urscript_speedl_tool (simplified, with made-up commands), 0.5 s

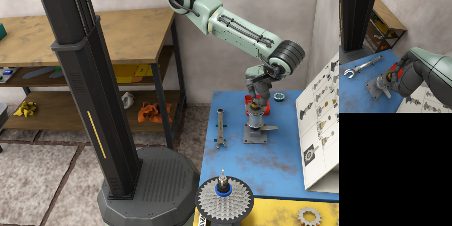R 183 713 907, -1 100 4, -23 -4 97, 4, tips 23 38 129, 24 69 130, 8 54 75, -14 51 67. Base. Camera 1679, -9 62 78, 99 14 0

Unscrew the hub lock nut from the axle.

speedl(in_tool([-0.003, -0.004, 0.000, -0.01, -0.03, 0.63]), a=5)
rq_move(237)
set_thumb([-0.001, -0.022, 0.007])
set_index([-0.002, 0.021, 0.006])
set_middle([0.000, 0.000, 0.000])
set_ring([0.000, 0.000, 0.000])
set_base([0.000, 0.000, 0.000])
